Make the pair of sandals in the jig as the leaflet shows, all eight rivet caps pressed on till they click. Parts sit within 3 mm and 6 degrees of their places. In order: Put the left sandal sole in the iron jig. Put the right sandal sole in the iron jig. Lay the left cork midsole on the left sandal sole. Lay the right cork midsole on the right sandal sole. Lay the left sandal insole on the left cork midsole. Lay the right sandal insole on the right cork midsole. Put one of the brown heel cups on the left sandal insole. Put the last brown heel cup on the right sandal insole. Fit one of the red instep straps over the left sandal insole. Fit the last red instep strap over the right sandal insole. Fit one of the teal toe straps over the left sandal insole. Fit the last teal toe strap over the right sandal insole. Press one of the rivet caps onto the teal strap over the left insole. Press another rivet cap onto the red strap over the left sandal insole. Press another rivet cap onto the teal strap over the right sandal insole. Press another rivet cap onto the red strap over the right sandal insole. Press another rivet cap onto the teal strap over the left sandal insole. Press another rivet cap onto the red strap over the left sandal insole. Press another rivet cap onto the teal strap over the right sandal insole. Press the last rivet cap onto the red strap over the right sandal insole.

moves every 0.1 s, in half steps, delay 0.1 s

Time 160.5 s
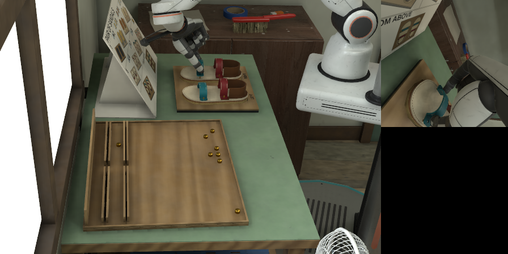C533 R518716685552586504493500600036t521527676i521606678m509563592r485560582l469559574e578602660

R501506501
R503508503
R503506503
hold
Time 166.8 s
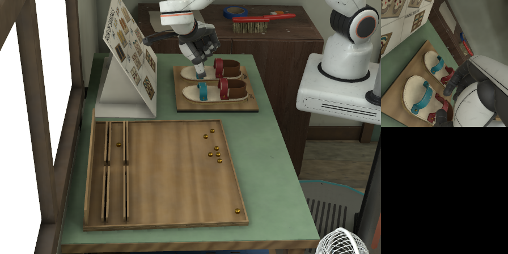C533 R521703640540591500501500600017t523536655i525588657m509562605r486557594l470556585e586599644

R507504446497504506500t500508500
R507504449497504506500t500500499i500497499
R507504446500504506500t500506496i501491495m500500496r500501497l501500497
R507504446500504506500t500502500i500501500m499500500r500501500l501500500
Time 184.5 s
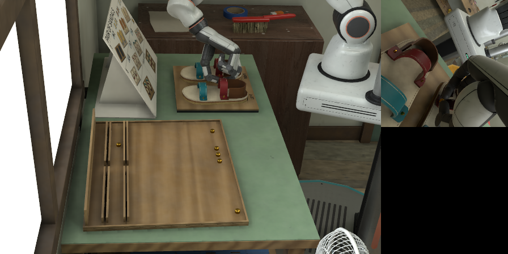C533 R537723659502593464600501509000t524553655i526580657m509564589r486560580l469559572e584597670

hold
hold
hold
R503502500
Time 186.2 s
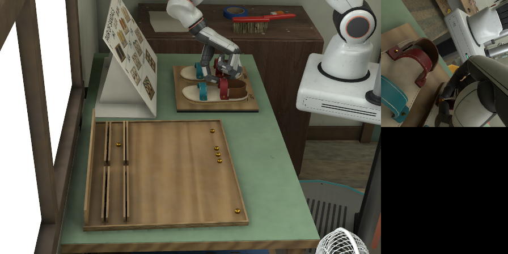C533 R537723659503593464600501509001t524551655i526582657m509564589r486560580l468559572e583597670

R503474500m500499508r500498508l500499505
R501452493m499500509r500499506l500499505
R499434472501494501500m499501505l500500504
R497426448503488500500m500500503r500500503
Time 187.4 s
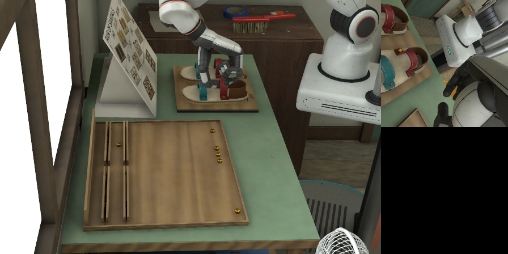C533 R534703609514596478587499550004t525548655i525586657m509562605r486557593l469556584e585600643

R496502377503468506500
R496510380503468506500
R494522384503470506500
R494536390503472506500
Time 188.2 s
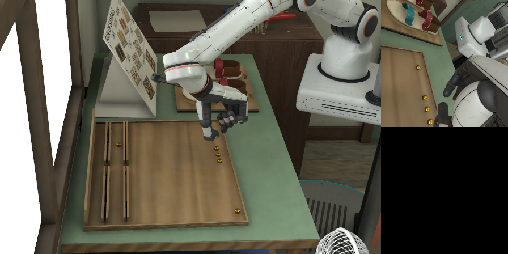C533 R532717569516598490564498577004t525548655i525586657m509562605r486557594l470556584e580626615

R500526500496500502500
hold
hold
R500498503
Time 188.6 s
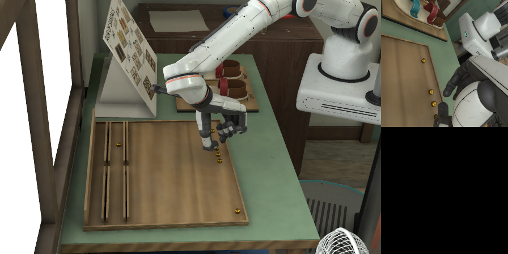C533 R532722568515598488563499577004t525548655i525586657m509562605r486557594l470556584e579630613

hold
hold
R501520501499500501500
R501538501
R503540503499498501500
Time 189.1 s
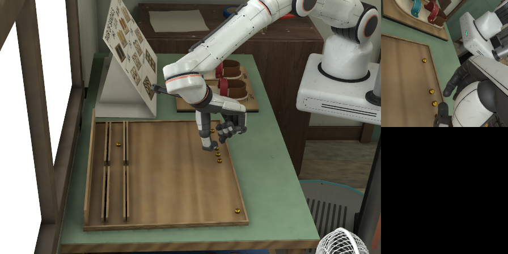C533 R532725568515598488563500577004t525548655i525586657m509562605r486557594l470556584e578631613

R501526501
R503510503
hold
hold
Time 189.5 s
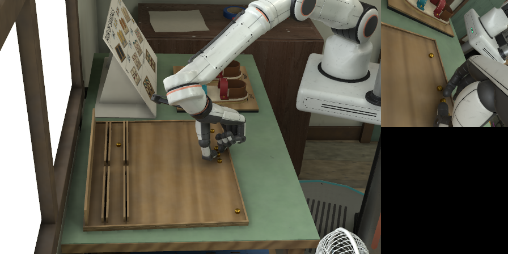C533 R532730568514598487563501578004t525548655i525586657m509562605r486557594l470556584e578632612

R501498501t500503500i501497500
Rt500505500i501495500
Ri501495500
Rt500503500i500495500
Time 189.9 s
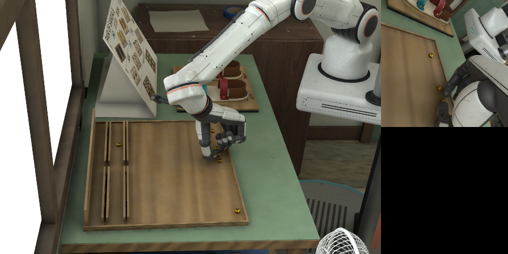C533 R532730568514598487563501578000t525551655i526583657m509562605r486557594l470556584e578631612

Rt500503500i500495500
Rt500499499i500499499
R501500501t500502498i500497498m500500499r500500499l500500499
Rt501505496i501495496m500500495r500500496l501500496
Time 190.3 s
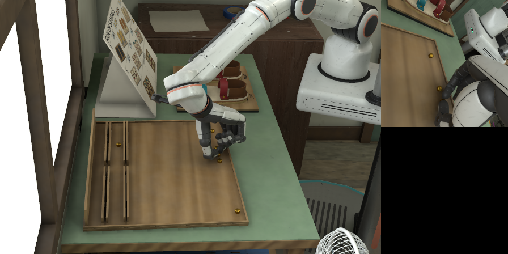C533 R532730568514598487563501578000t524552655i526580657m509562605r486557594l470556584e578631613

Rt501507497i501494497
Rm500500495r500500496l501501496
Rt501508497i501493497m500500496r500500496l501501496
Rm500500496r500500496
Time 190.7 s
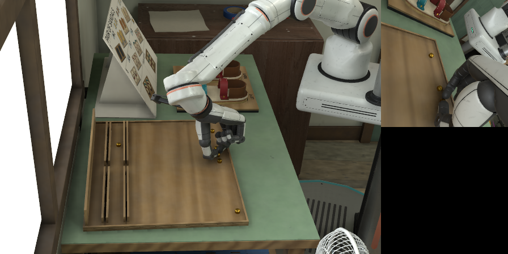C533 R532730568514598487563501578000t525552655i526580656m509562598r486557588l470557579e578632612

Rm500500496r499501496l500501497
R501496501m500500496r499501496l500501497
R503478503m500500496r500501496l500501497
R502454507m500501496r500501497l500501497
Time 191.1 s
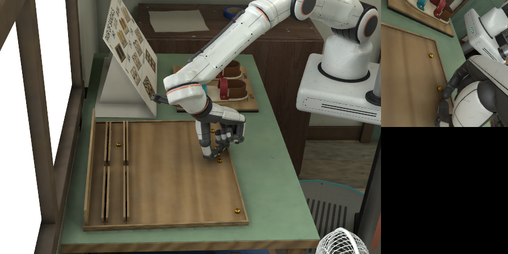C533 R532730568514598487563501578000t525552655i526580657m509562593r486557583l470558575e578632612

R499428521500502500500
R497416544500504500500m500502498r499502498l500501498
R495422575500510500500
R493438601501514499500
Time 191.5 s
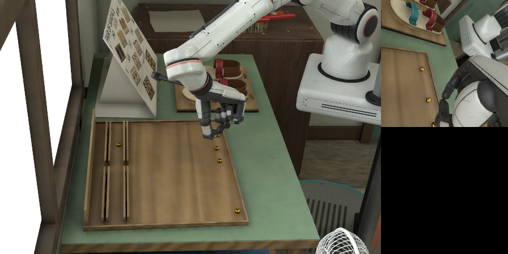C533 R531713577513598486566502575000t525552655i526580657m509564590r486559580l469559572e581618620

R490458615501518499500m500500499r500502499
R490472623501522499500
R492484625503522497500
R492490625503522497500
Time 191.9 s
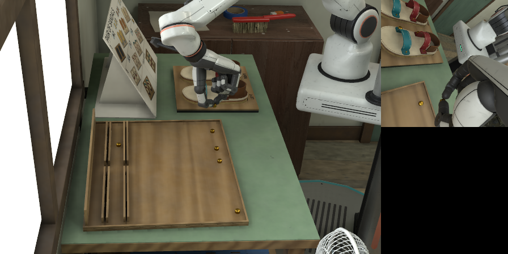C533 R528706599511598483575503566000t525552655i526580657m509564589r486561579l469559572e583607632

R490490626501522499500
R489490628503522500500
R490492629503524500500
R492492625503524500500
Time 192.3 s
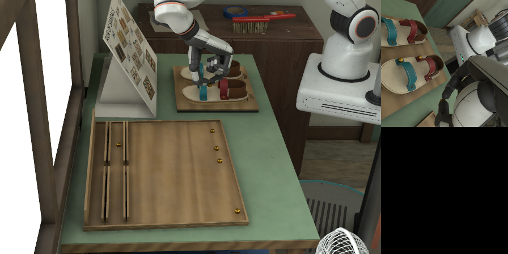C533 R525704629508598481586503551000t525552655i526580657m509564589r486561579l469559572e584599649

R492490625503522500500
R490492626501522499500
R489492625501524499500
R489492625503524500500
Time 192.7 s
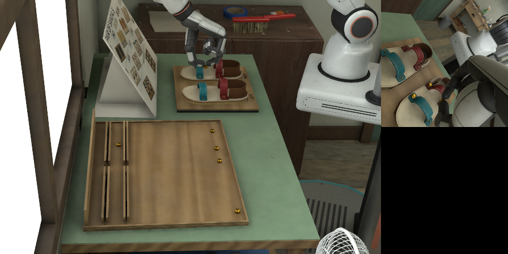C533 R523703652505598480593503538000t525552655i526580657m509564589r486561579l469559572e584597659

R492498625503522500500
R492506625503520500500
R490522620503518500500
R491540611503514500500
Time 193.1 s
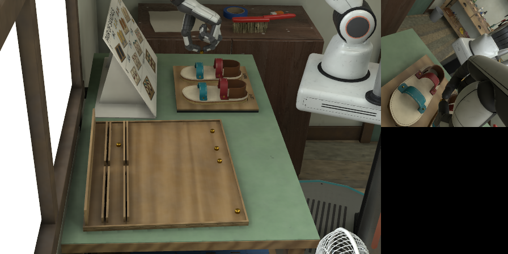C533 R520704682502598480598502520000t525552655i526580657m509564589r486561579l469559572e581599673

R496562582501510501500
R498574554
R501566525
R502546507
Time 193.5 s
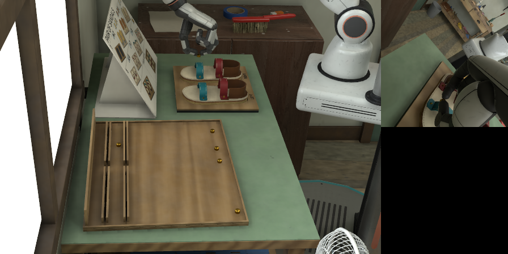C533 R519717695501598479599502516000t525552655i526580657m509564589r486561579l469559572e577604679

R501522499
R501506499501500501500
hold
hold
R503500500503500500500
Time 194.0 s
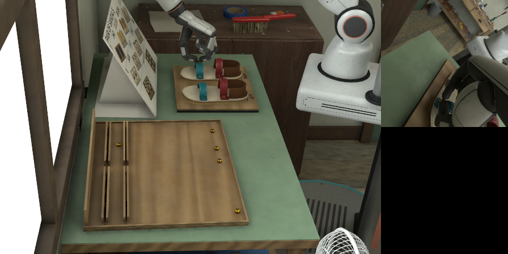C533 R519722695501598480599502516000t525552655i526580657m509564589r486561579l469559572e574607680

R503504500504500498500
R503506500
R501504501
R501504501
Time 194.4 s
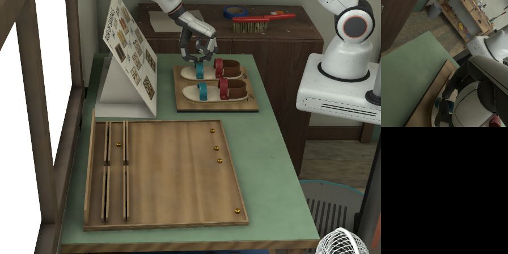C533 R519723695501598482599501516000t525552655i526580657m509564589r486561579l469559572e574607680

R501504501
R503504500
R503502500
hold
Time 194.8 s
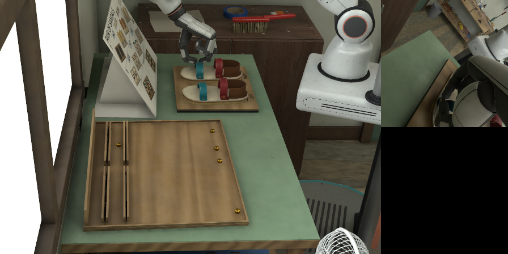C533 R519724695501598482599501516000t525552655i526580657m509564589r486561579l469559572e573608680

hold
R501504501
R501508501
R503510500
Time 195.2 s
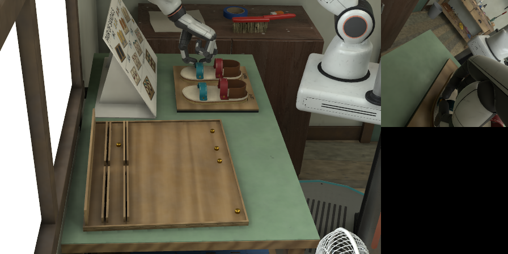C533 R519724695501598482599501516000t524552655i526580657m509564589r486561579l469559572e573608680

R503512500
R503512500
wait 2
R501504501t501513494i502488495m500500502r500500501l501500502
R501498501t501512494i502489495l500500501
R503496500t501504498i501496498m500499500
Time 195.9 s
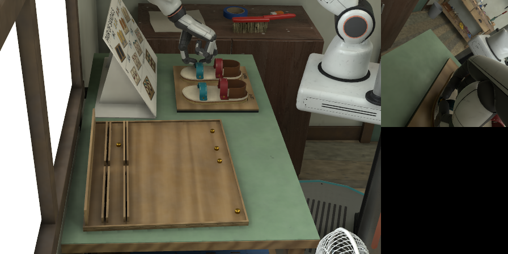C533 R519725695501598482599502516000t524552654i526580656m509564590r486561580l469559573e573608680

R503494500t500499500i500501500m500500499r500500499l500500499
R503492500t500498500
Rt500497500i500503500
R503496503t500497500i499505500m500499504r500499502l501498503
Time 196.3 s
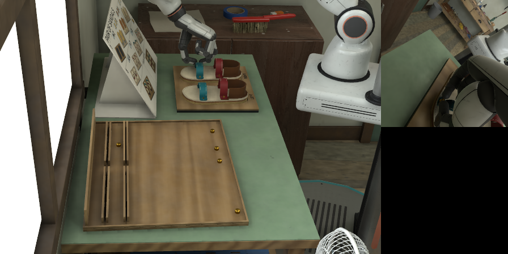C533 R519724695501598482599502516000t524552655i526580656m509564589r486560580l469559572e573608680

R501492501m500498509r500496505l501497504
R501472499t500499500m500497511r500498508l501498507
R503450491t500499500m499500509l501499504
R506432470500496500500m499500503r500500503
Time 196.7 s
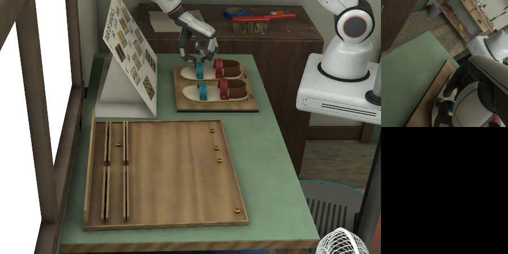C533 R519721695501598482599502516003t524549655i525585657m509561598r486557585l469556577e574607679

R507424443499492499500m500500503r500500503l500500502
R509434412497488497500m500500503
R512458392496484496500r500500503l500500502
R514476381494480497500m500501502r500500503l501500502
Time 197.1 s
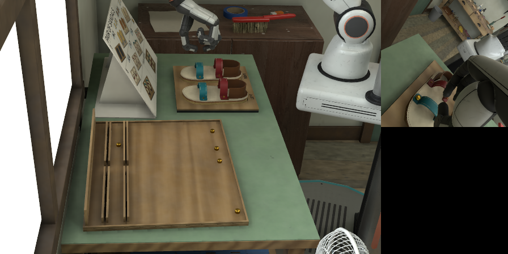C533 R520706681503598481597502522004t524548655i525586657m509561604r486558590l469556580e581599671

R513486379493478496500r500500503l501500502
R514494378493476496500l500500503
R514498378493476496500l500500502
R514498381491476497500l500499502
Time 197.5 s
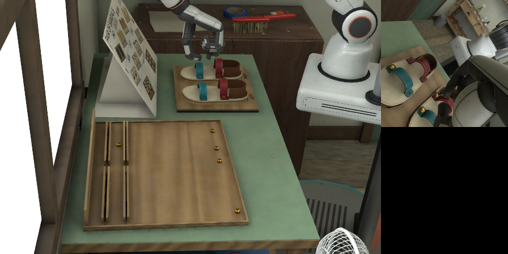C533 R522703658508597479593501537004t524548655i525586657m509562605r486558593l470556583e582598662

R513498382491476497500
R513498379493476496500
R513498379493478496500
R513498379490478496500
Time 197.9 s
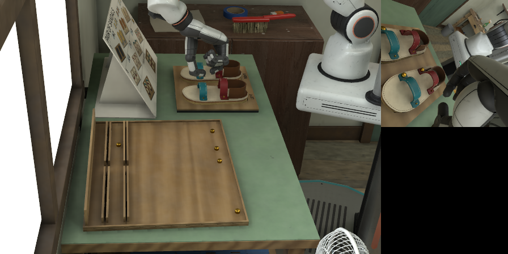C533 R526703628516596477584499555004t524548655i525586657m509562605r486558593l469555585e581602647

R513500379490478496500
R511502381493476496500
R511508381493476496500
R513520382493480496500
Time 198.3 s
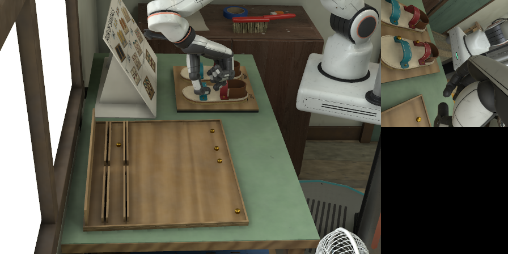C533 R528703605523594476574499567004t524548655i525586657m509562605r486558593l469555585e579608637

R511534387494484497500
R509554409496488499500
R507570435494492500500
R503568465
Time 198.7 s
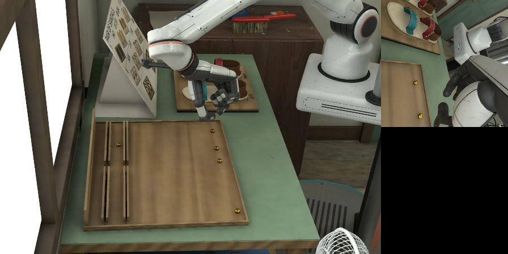C533 R531713579529593478564498577004t524548655i525586657m509562605r486558593l469555585e575625621

R501550487496500502500
R500524500
R500508503
hold
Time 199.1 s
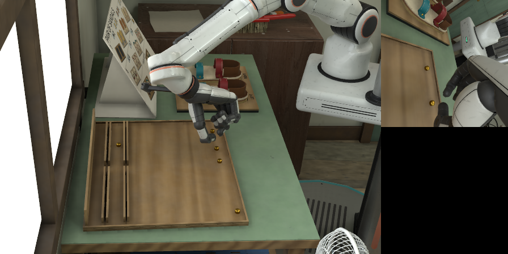C533 R531722576529593477563499578004t524548655i525586657m509562605r486558593l469555585e574628620

hold
hold
hold
R501518501499500501500
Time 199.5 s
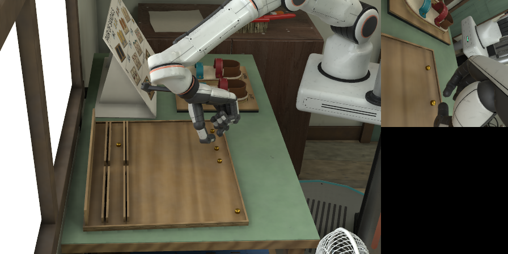C533 R531722576529593476563500577004t524548655i525586657m509562605r486558593l469555585e574628620

R504538501
R506540500499500501500
R504524498
hold
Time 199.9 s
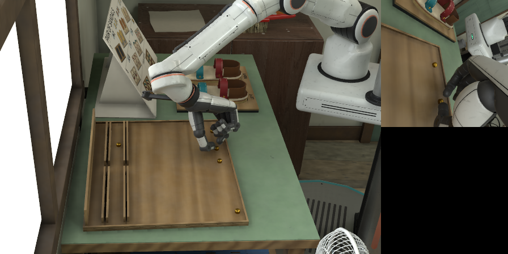C533 R531729576528593476563501577004t524548655i525586657m509562605r486558593l469555585e573630619

hold
R501498501
Rt500503500i500497500
Rt500505500i501495500
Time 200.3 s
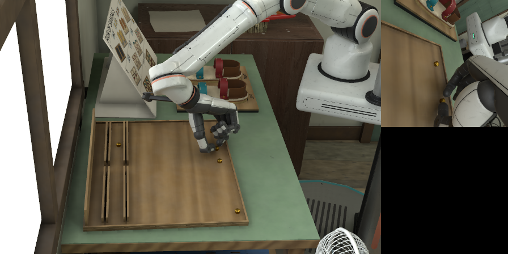C533 R531730575528593476563501577004t524548655i525586657m509562605r486558593l469555585e573630619

Ri501495500
Rt500503500i501495500
Rt500503500i500495500
Rt500499500i500499500
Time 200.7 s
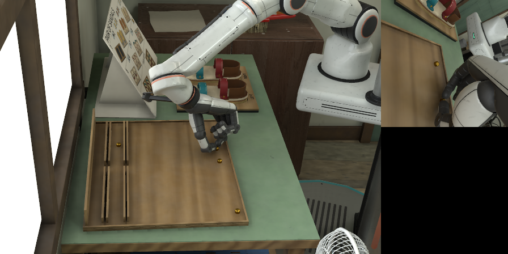C533 R531730575528593476563501577000t524553655i526580658m509562605r486558593l469555585e573630619

Rt500501498i500497498m500500499r500500499l501501499
Rt501505497i501495496m500500496r499500496l501501496
Rt501507496i501493496m500500495
Ri501494497m500500495r500500496l501501496
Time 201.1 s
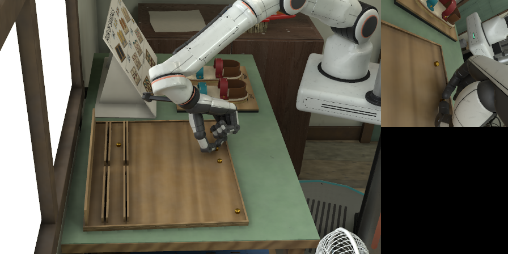C533 R531730575528593476563501577000t524552655i526579656m509562602r486558591l470556582e573630619

Rt501508497i501493497m500500495r500500496l501501496
Rm500500496r500501496
Rm500500496r500501496l500501497
R503496503m500500496r500501496l500501497
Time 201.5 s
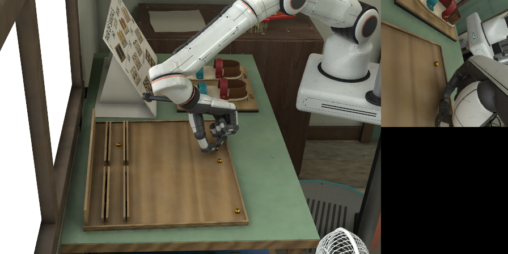C533 R531730575528593476563501577000t524552655i526579657m509562596r486558585l470557577e573630619

R502488504m500500496r500501496l500501497
R499478504t501508496m500501496r500501496l500501497
R500464503
R502450504m500502498r499502498l500501498
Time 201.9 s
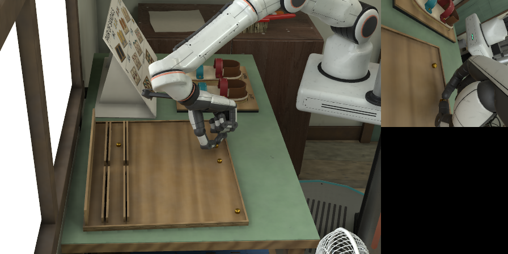C533 R531726576528593475563501577000t524552655i526579657m510563590r486559581l469559573e574628620

R502430521
R502418544500504500500
R506422578500510500500
R508438604501516499500
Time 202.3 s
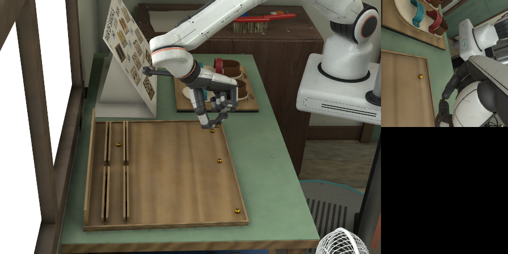C533 R531712582527593474565502576000t524552655i526579657m510564589r486561580l469560572e576620624

R507456623501522499500
R507472629500524497500
R509484633503524497500
R510490631503526497500
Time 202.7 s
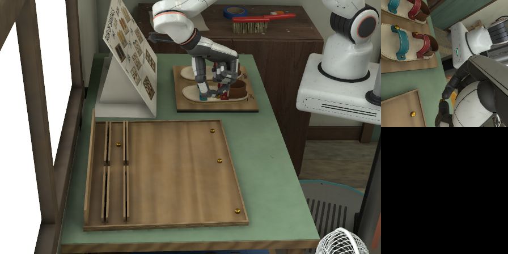C533 R532704608522593469577503564000t524552655i526579657m510564589r486561580l469560572e582604640

R510492631501526499500
R510494634501526499500
R509494630503524497500
R507494631504524498500
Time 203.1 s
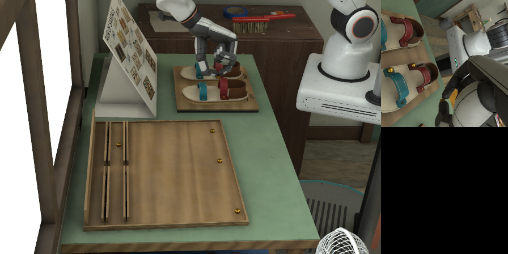C533 R533702636516592465588503548000t524552655i526579657m510564589r486561580l469560572e586596655

R509492633503526500500
R509492630503526500500
R509496630501526499500
R510504628501524499500
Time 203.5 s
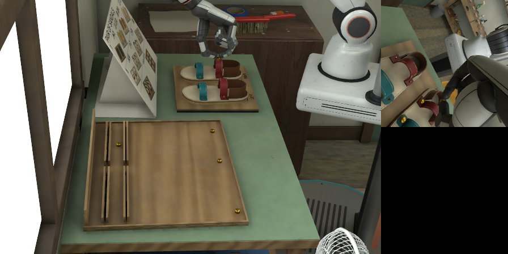C533 R534701664509592463595503530000t524552655i526579657m510564589r486561580l469560572e590592668

R510522626503522500500
R508540616503518500500
R506564592503512500500
R504578562503506500500
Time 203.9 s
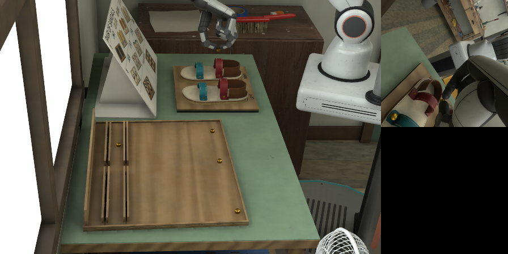C533 R535707689503592461599503515000t524552655i526579657m510564589r486561580l469560572e589594680

R502570530
R502550510
R503524500
hold
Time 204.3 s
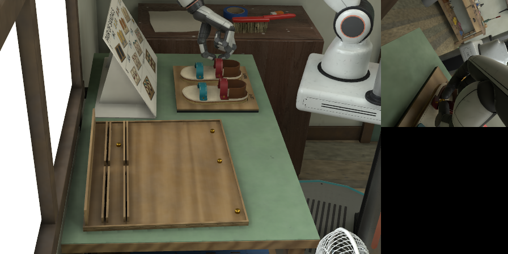C533 R535721695503592462599502513000t524552655i526579657m510564589r486561580l469560572e582600685

R500498500501502501500
hold
R503500500
hold
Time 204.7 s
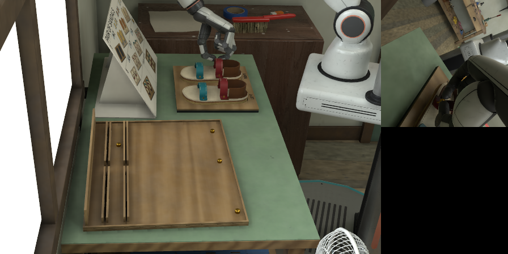C533 R535721695502593462599502512000t524552655i526579657m510564589r486561580l469560572e582600685

hold
R501502499503500500500
R501504499504500501500
R503506500503500503500
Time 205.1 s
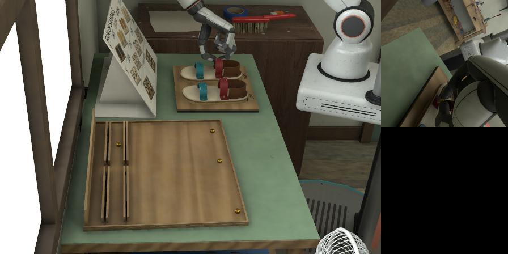C533 R535721695502593464599502512000t524552655i526579657m510564589r486561580l469560572e582600684

R504504501
R504504501
R501504501
R500504500
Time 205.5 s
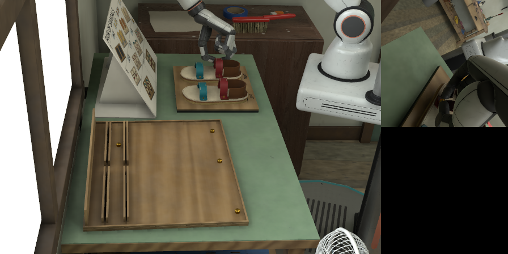C533 R535722695501593464599503512000t524552655i526579657m510564589r486561580l469560572e583600684

R501504501
R503502500
hold
hold
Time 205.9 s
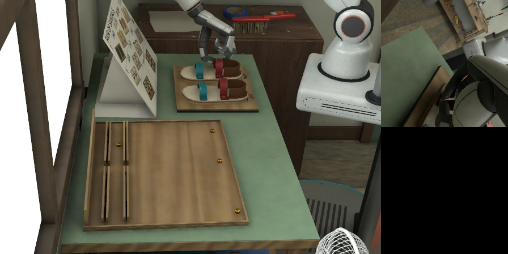C533 R535723695501593464599503512000t524552655i526579657m510564589r486561580l469560572e582600685

R503502500
R503508500
R503512500
R501514501
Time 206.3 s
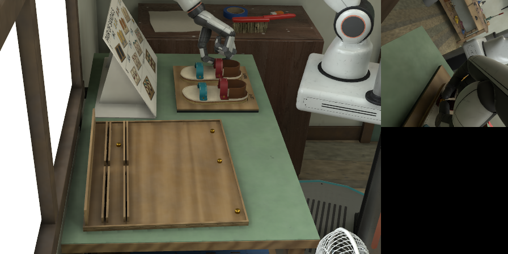C533 R535724695501593464599503512000t523552654i526579657m510564589r486561580l469560572e582601685

R503512500
hold
hold
R503504500t503513495i502488494m500499501r500500501l501499501
R503498500t503512495
